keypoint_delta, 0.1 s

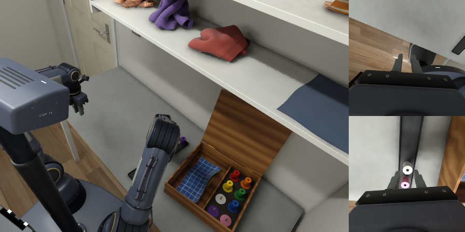R 21 955 692, 0 100 0, 81 0 -59, 38. L -383 793 782, 0 100 0, 88 0 -48, 23. Base. Camera 1835, 7 70 71, 99 -10 0

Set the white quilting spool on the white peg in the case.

R501504500499499500499499500 B500500500
